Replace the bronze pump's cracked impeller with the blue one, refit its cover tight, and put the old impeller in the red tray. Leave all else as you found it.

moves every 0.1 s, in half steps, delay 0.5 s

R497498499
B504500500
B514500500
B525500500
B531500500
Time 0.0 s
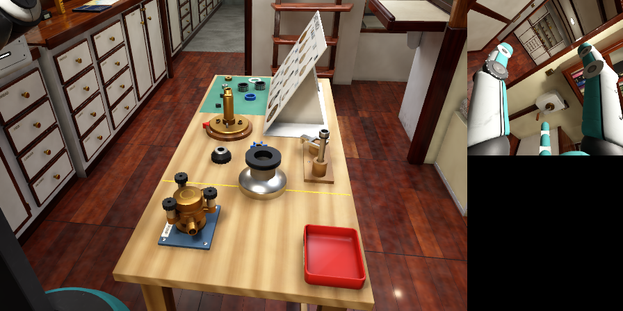C534 R428522289490507401401496510158t500410647i585472647m553573647r447573647l415472647e385431373

B531500500
B523500500
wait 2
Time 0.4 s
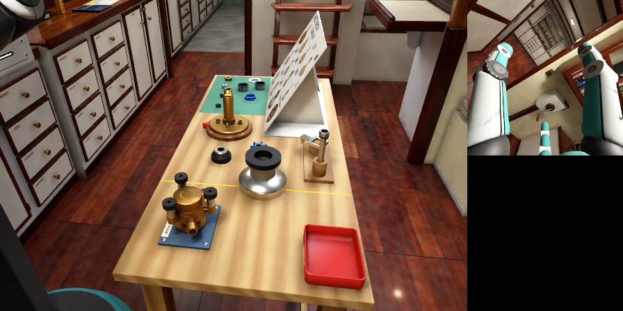C534 R431521289490507401401496510158t500410647i585472647m553573647r447573647l415472647e387431373

R486496502
hold
hold
hold
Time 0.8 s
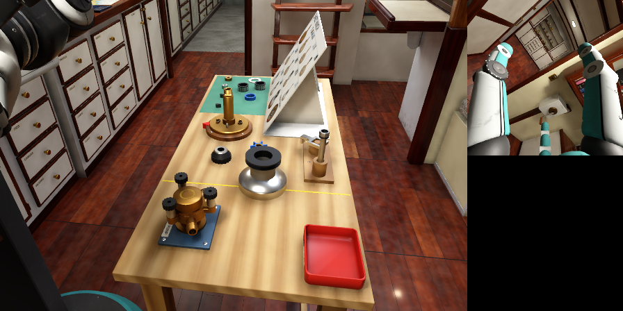C534 R445522285490507401401495510158t500410647i585472647m553573647r447573647l415472647e399431370

hold
hold
hold
R501504508503500484500t500503500i497501500m498497500r502497500l503501500
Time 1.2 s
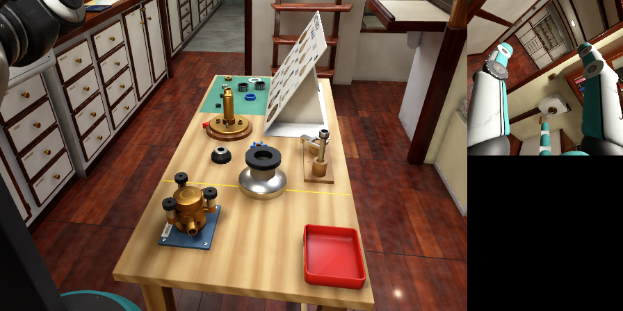C534 R443522286490507401401496510158t500410647i585472647m553573647r447573647l415472647e399431370

R507510515506500471500t500507500i493502500m496494500r504494500l507502500
R510512520507500462500t500510500i491503500m494492500r506492500l509503500
R509512522509500455500t500511500i490503500m494492500r506492500l510503500
R510514526512502450500t500509500i490503500m494492500r506492500l510503500
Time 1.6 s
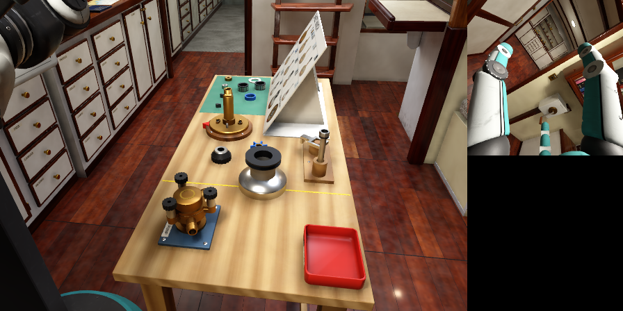C534 R443522286490507401401495510158t500410647i585472647m553573647r447573647l415472647e399431370

R511516528515506447500t500506500i490503500m494492500r506492500l510503500
R513518529516510445500t500505500i490504500m494491500r506491500l510504500
R516518531517512440500t500505500i490504500m494491500r506491500l510504500
R517520533519516435500t500506500i490504500m494491500r506491500l510504500
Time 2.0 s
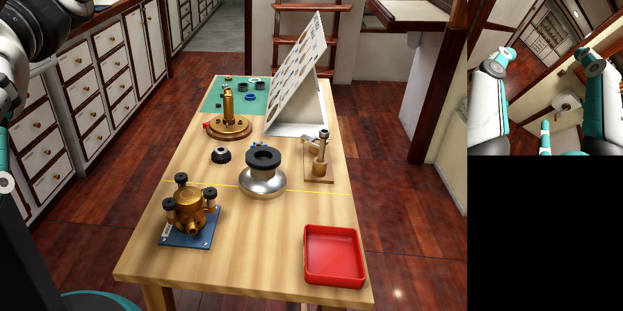C534 R445525290493515401403523510143t500421647i576475647m547564647r453564647l424475647e397430372

R515520535520522431500t500507500i490503500m493491500r507491500l510503500
R518522538523528428500t500508500i496501500m497497500r503497500l504501500
R519524540525532425500t500509500i496501500m497497500r503497500l504501500
R519522540527536425500t500509500i497501500m498498500r502498500l503501500
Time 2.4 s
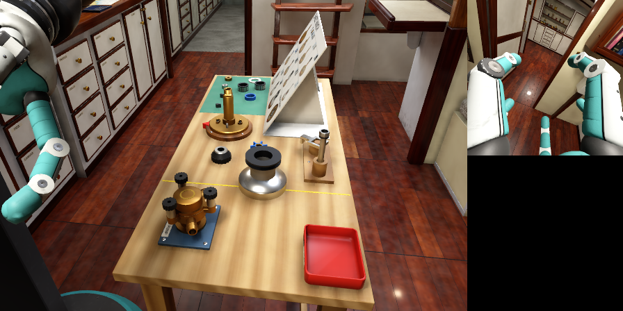C534 R448529296495527404419555519124t500428647i565479647m540556647r460556647l435479647e395429374

R520524542530542423500t500501500i492502499m495493499r505493499l508502499
R520526544532550423500t500515498i473509494m484477494r516477494l527508494
R519526546532556423500t500502500i499500500m500499500r500499500l501500500
R519526546535562424500t500501500i506498501m504505501r496505501l494498501
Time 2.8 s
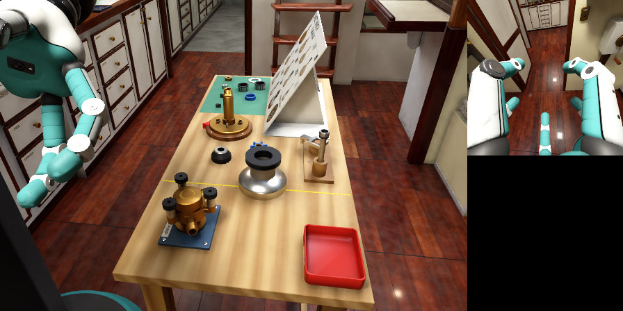C534 R453534305497544410463583542104t500436647i556482647m534547647r466547647l444482647e392428377

R519526546537566425500
R519526548538572427500
R518528551539576431500
R516528551539580437500m501501500r499501500
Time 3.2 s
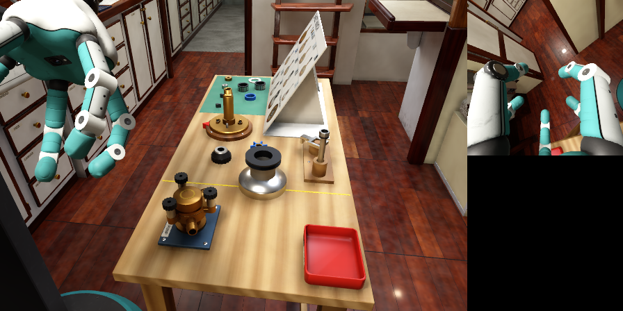C534 R458541315500564423531573561076t500447646i541487645m525535645r475535645l459486645e389427379

R516528551540582441500
R516530551541584445500
R512530553543586451500
R512530553542586455500
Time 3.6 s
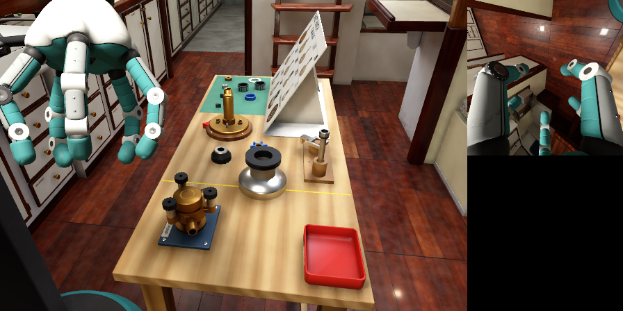C534 R463548329507583445592516535094t500445647i552483647m532544647r468544647l448483647e386427379

R512530551542584460500
R510530551542582466500
R508530552541580470500
R508528552538578473500
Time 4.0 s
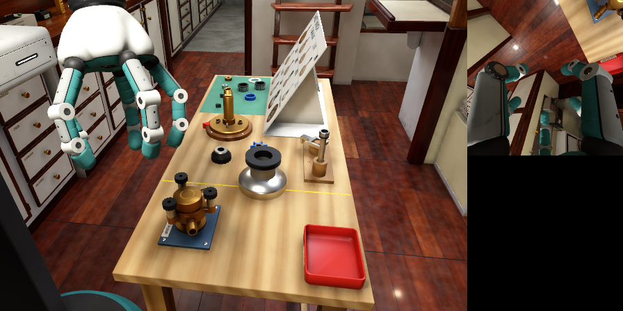C534 R467554340514592462595477478095t500445647i552483647m533544647r467544647l448483647e386427379

R506528551537576478500
R505528549536572480500
R504528547533568483500
R502526546531562486500
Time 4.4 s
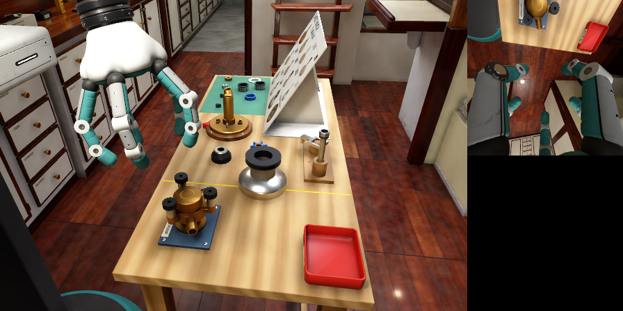C534 R470561352523595480551471419095t500444647i552483647m533544647r467544647l448483647e387427379

R503524543530558488500
R503522543526554490500
R503522541525548492500
R501520537523542493500
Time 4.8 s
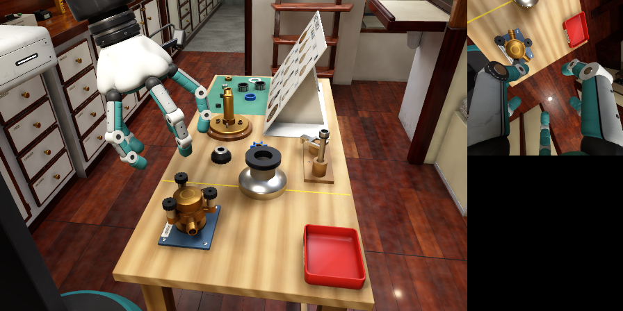C534 R473568365531595491488495401095t500444647i552483647m533544647r467544647l448483647e392428380

R500518534519536494500
R499518532516530491500
R499516532515528489500
R498512528513524494500
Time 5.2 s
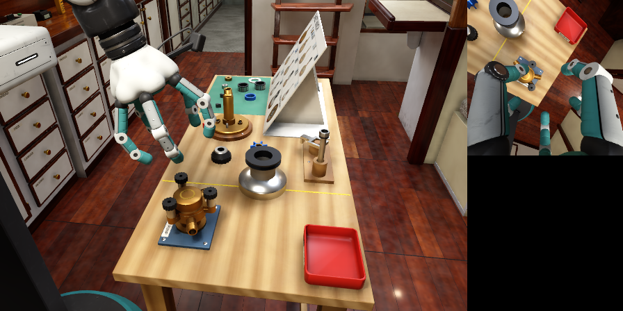C534 R474573374535593496452514413095t500444647i552483647m533544647r467544647l448483647e395429381

R501508523511518501500
R500504513507510502500
hold
hold
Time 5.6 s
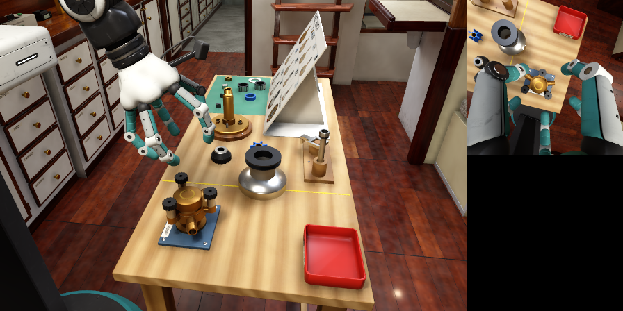C534 R475577381540591499433529432095t500444647i552483647m533544647r467544647l448483647e400431382

hold
hold
hold
hold
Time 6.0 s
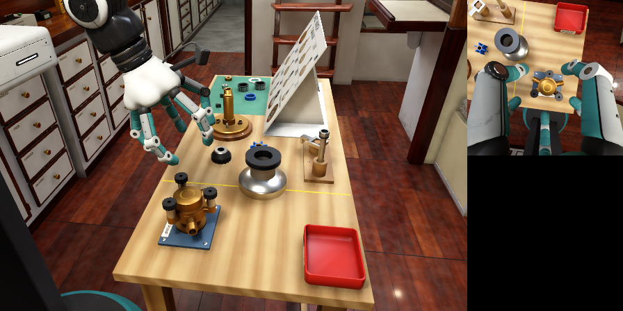C534 R475579385541591500425533442095t500444647i552483647m533544647r467544647l448483647e402432384

hold
R492510488506514511500t500502500i498501500m499499500r501499500l502501500
R485524478510526524500t500505500i495502500m497496500r503496500l505502500
R477538465508532533500t500509500i492503500m495493500r505493500l508503500
R470550457505532536500t500511500i490503500m493491500r507491500l510503500
R473556462505532536500t500511500i489504500m493490500r507490500l511504500
R480558471504532532500t500511500i488504500m493490500r507490500l512504500
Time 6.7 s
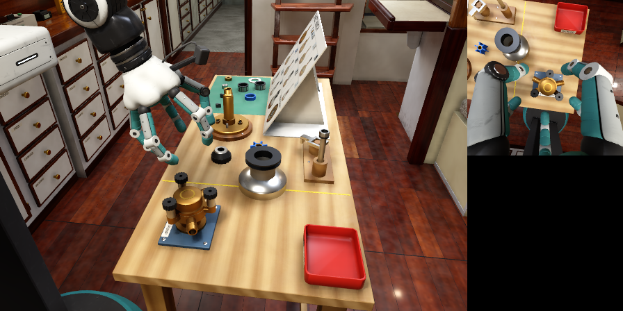C534 R475579385541591500426533442095t500444647i552483647m533544647r467544647l448483647e402432384

R488550481503532522500t500511500i488504500m493490500r507490500l512504500
R493536492502528512500t500511500i488504500m493490500r507490500l512504500
R495518497502518506500t500505498i494502498m496495498r504495498l506502498
Rt500517493i478507490m486482490r514482490l522507490
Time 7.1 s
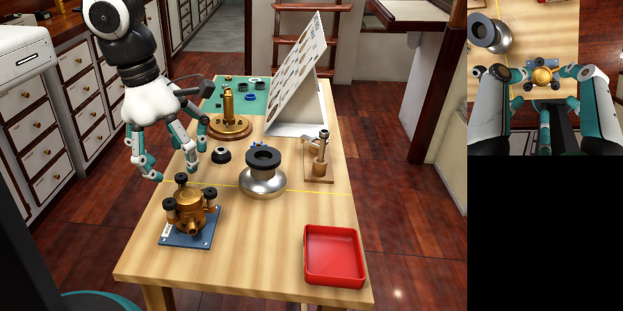C534 R470588379519598499409517462080t500453647i546485647m528539647r472539647l454485647e411436381

Rt500503500i498500500m499498500r501498500l502501500
Rt500503499i494502498m497495498r503496498l505502498
Rt500512494i482506490m489485490r511485490l518506490
Rt500499501i501500501m501501501r499501501l499499501
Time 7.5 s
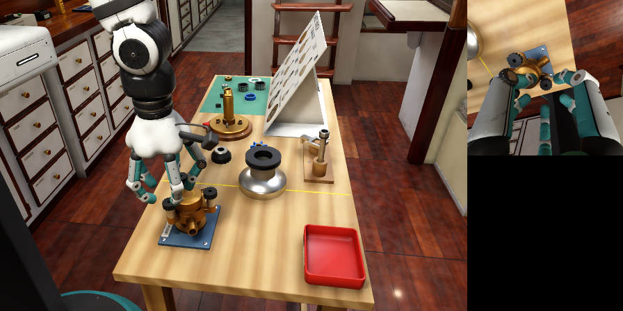C534 R467599375501600500401501486052t500466647i532490647m520527647r480527647l468490647e424444378

Rt500507497i491503496m494492496r506492496l509503496
Rt500490506i515495508m509512508r491512508l485495508
hold
Rt500492504
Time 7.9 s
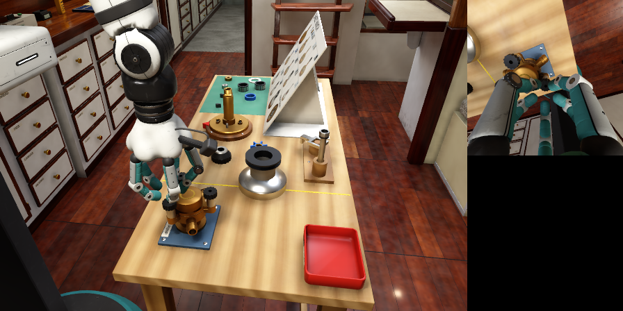C534 R467600375500600500401500488032t500475644i521493644m514518644r486519644l478493644e424444378

Rt500497501r497504502
hold
hold
R497498497
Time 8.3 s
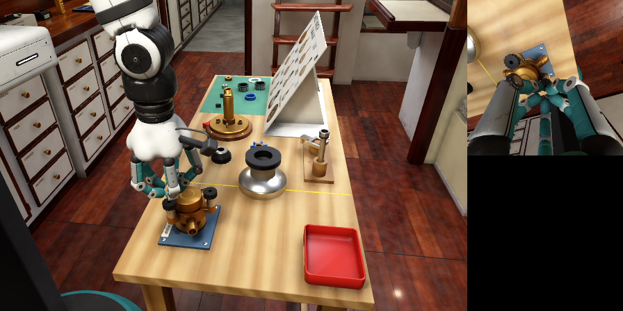C534 R467600375500600500401500488019t500480643i515495641m509513641r490513641l485495641e424444378

hold
hold
hold
R496514499t500502499i497501499m498498499r502498499l503501499
R494528500t500506497i491503496m495493496r505493496l509503496
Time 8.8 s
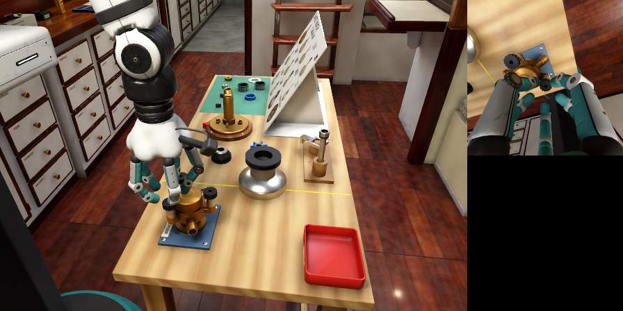C534 R467600375500600500401500488039t500472647i526492647m516522647r484522647l474491647e424444378

R496530499t500502499i497501499m498498499r502498499l503501499
R496524499t500505498i493502497m495494497r505494497l507502497
R496512499t500508497i489504495m493490495r507490495l511504495
Rt500510496i487504493m492489493r508489493l513504493
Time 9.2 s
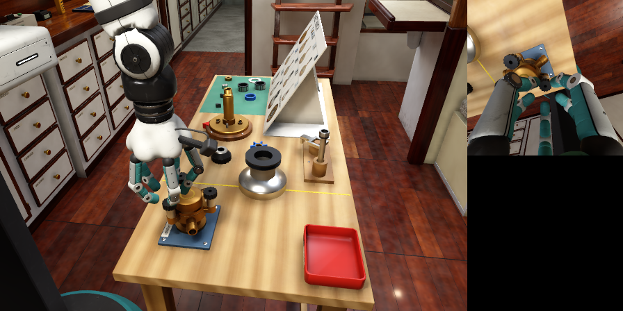C534 R467600374500600500401500488039t500472647i526491647m516522647r484522647l474491647e424444378

Rt500495503i506498503m505506504r495506504l493498504
R497498499t500493503i508497503m506508504r493509504l491497504
Rt500496502i503499502m503504503r496505503l496498502
Rt500505498i492503497m495494497r504494497l507502497
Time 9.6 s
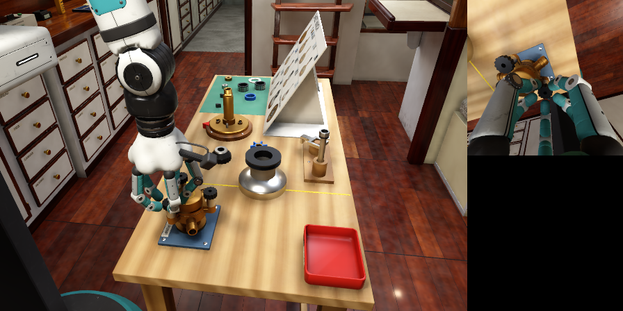C534 R466606375500600500401500488027t500477644i520493644m512517644r488517644l480494644e429448377

R497500499500498500500t500512495i483506492m490486492r510486492l516505492
R497500499500496500500t500501501i500500501m500499501r500500501l501500501
R497498499500486500500t500497502i502499501m502503502
R497498499499452498500t500502499i495501498m498497499r501499500l503501499
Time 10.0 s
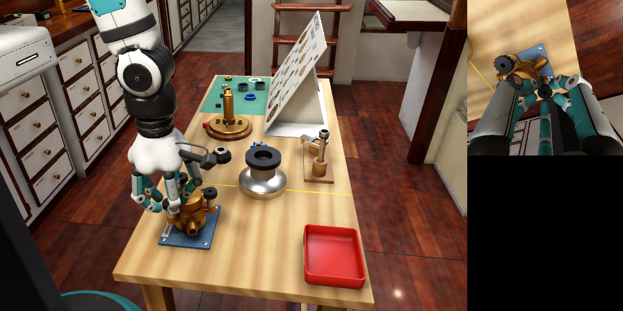C534 R466606375500600500401500488033t500475646i524492646m514520646r486520646l477492646e429448377

R497500499499416498500t500508496i488504494m493490494r507491495l511504494
R497498499500400500500t500512494i484505491m491487491r510487491l515505491
R497498499500396500500i484504492m492487492r508489493
R497498499500396500500l513505493
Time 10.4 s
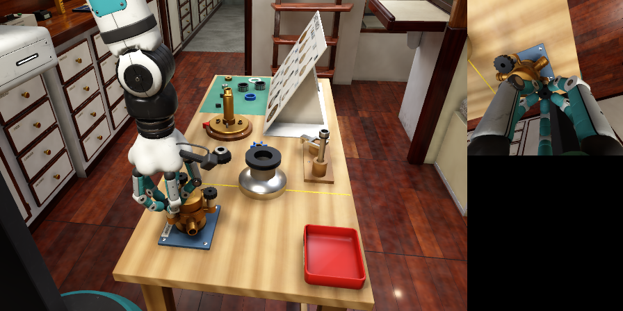C534 R466606374500600500401500485024t500479646i520494646m511516645r489515644l481494645e429449377

R497496499500396500500i484503492m493487492
R498496501500396500500
R498498501500396500500m493486492r508490493
R498498501500396500500
